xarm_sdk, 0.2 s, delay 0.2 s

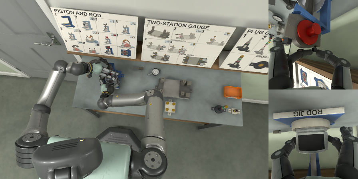R 561 60 57, 87 0 -50, 0 100 0, 77, tips 0 -52 145, 23 78 145, 0 43 145, -23 77 145. L 599 54 222, 44 -62 -65, 79 61 -4, 7, tips 0 16 129, 23 -88 141, 0 -9 131, -23 -86 141. Base. Camera 156 -157 1307, 27 3 -96, 12 -99 0
right.set_servo_cartesian([561.5, 59.6, 56.6, -179.6, 60.3, -179.8])
right.set_gripper_position(520)
right.move_thumb(0.0, -52.1, 145.0)
right.move_index(23.0, 77.8, 145.3)
right.move_middle(0.0, 42.7, 144.9)
right.move_ring(-23.0, 77.3, 145.2)
left.set_servo_cartesian([598.6, 53.5, 221.7, -176.4, 49.2, 130.3])
left.set_gripper_position(48)
left.move_thumb(0.0, 15.7, 129.1)
left.move_index(23.0, -87.7, 140.9)
left.move_middle(0.0, -9.1, 130.9)
left.move_ring(-23.0, -85.9, 141.4)
base.move(0.0, 0.0, 0.0)

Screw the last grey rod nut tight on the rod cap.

right.set_servo_cartesian([561.2, 59.4, 57.1, -179.5, 60.3, -179.7])
right.set_gripper_position(417)
right.move_thumb(0.0, -37.7, 144.2)
right.move_index(23.0, 78.4, 145.0)
right.move_middle(0.0, 22.7, 141.5)
right.move_ring(-23.0, 78.0, 145.3)
left.set_servo_cartesian([600.2, 52.7, 220.8, -176.5, 49.1, 130.5])
left.set_gripper_position(32)
left.move_index(23.0, -88.9, 140.2)
left.move_ring(-23.0, -86.3, 141.5)
